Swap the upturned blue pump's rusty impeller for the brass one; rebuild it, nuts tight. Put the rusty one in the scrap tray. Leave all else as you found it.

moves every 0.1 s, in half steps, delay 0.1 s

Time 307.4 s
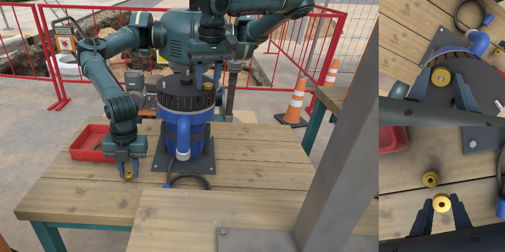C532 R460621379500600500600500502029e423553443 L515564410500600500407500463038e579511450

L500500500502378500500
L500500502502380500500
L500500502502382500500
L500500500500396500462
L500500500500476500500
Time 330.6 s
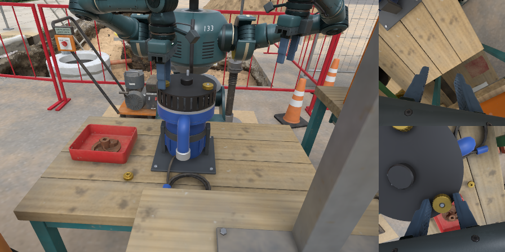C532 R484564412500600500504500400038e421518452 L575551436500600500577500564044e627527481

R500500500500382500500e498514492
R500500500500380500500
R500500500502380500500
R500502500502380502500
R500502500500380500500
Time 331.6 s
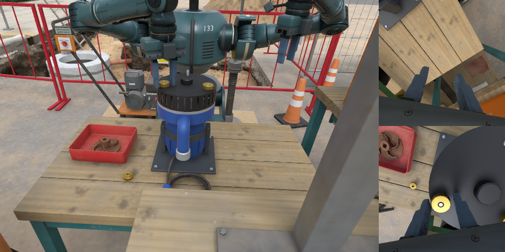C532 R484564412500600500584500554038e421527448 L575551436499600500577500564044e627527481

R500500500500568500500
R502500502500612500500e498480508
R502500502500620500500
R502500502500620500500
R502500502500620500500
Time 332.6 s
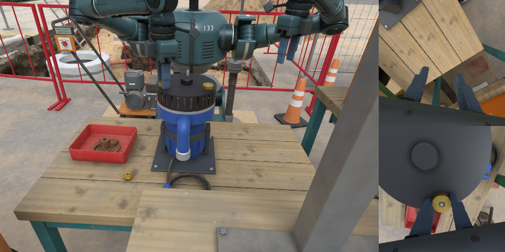C532 R483564412500600500531500405029e421520451 L575551436500600500577500564044e627527481

R504500500498620500500
R504500500498622500500
R504500500498622500500e506474514
R504500500498620500500
R504500500496620500500
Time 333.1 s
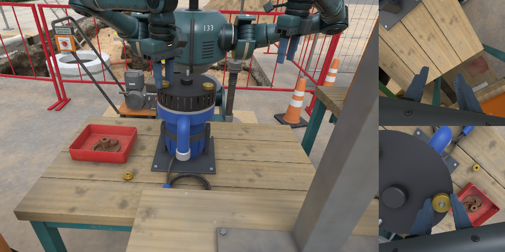C532 R484564412500600501420501440028e423513454 L575551436500600500577500564044e627527481

R502500500496620500500
R502500500498620500500e512470516
R502498500500620500500
R502498498500620500500
R502498500498620500500
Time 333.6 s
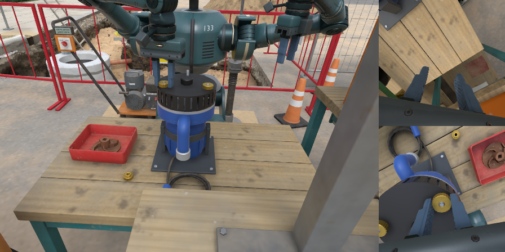C532 R484564412500600500411500546028e425506458 L575551436500600500577500564044e627527481

R500498500498612500500
R500498500500570500500
R500498500500526500500
hold
hold
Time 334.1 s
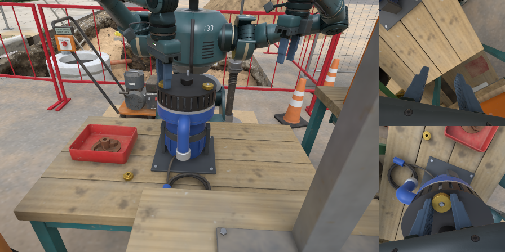C532 R484564412500600500447500585028e427503460 L575551436500600500577500564044e627527481

R500498500500450500510e496506496
R500498500500400500509
R500500500500382500500
R500502500502382500500
R500502500502380502500
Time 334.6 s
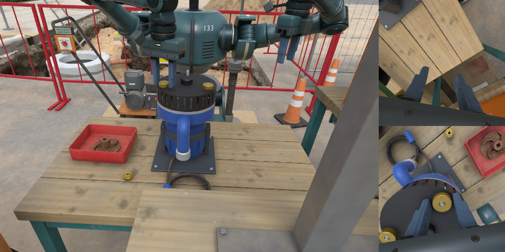C532 R484564412500600500402500521037e424508457 L575551436500600500577500564044e627527481

R500500500500380500500e492522488
R500500500500378500500
R500500500500378500500
R500502500502380500500
R500502500502382500500e494520490
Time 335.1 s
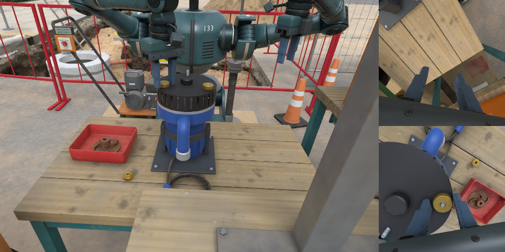C532 R484564412500600500439500421037e422515453 L575551436499600500577500564044e627527481

R500500500500380500500
R500500500500378500500
R500502500502378500500
R500500500502380500500
R500500500500380500500e498514494
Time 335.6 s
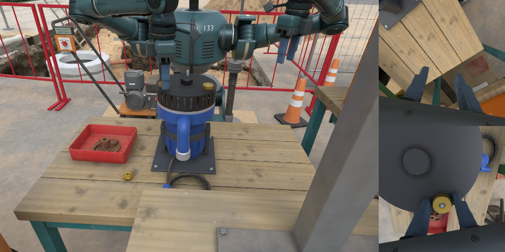C532 R484564412500600500534500406037e421520451 L575551436500600500577500564044e627527481

R500500500500380500500
R500500500500380500500
R500500498502380500500
R500500500502378500500
R502500500500378500500e502512494
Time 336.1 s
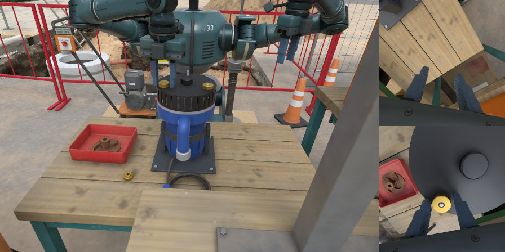C532 R484564412500600500600500490037e421525449 L575551436500600500577500564044e627527481

R500500500500380500500
R500500500500396500462
R500502500500476500500
R500500500500564500500
R502500502500606500500e502482506
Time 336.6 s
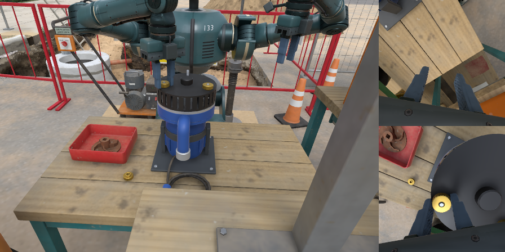C532 R484564411500600500590500544029e421528448 L575551436500600500577500564044e627527481

R502500502500614500500
R502500502500612500500
R502500502500614500500
R502500502500614500500e502478508
R502500502500614500500
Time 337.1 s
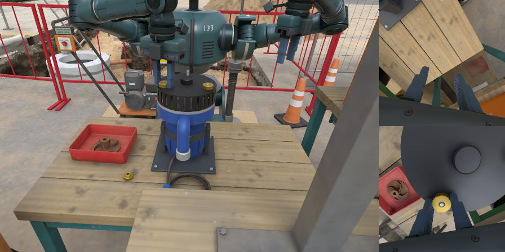C532 R483564411500600500588500452028e421524449 L575551436500600500577500564044e627527481

R504500502500614500500
R504500502498612500500
R504500502498612500500
R504500502498612500500e504476510
R504500500498612500500
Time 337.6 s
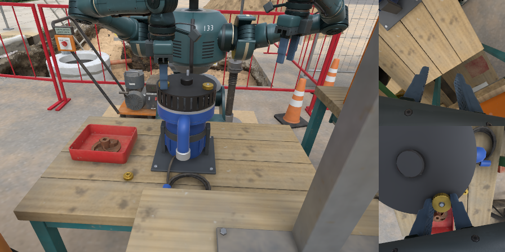C532 R483564412500600500491500400028e421518452 L575551436500600500577500564044e627527481

R504500500498612500500
R504500500498614500500e506476512
R504500500498614500500
R504500500498612500500
R502500500498612500500
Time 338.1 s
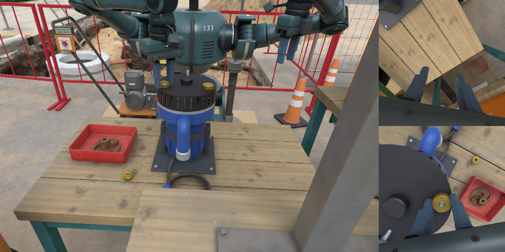C532 R484564412500600501414500449028e422513454 L575551436500600500577500564044e627527481

R502500500498614500500e512470516
R502498500498614502500
R502498500498612502500
R502498500498614500500
R502498500498612500500
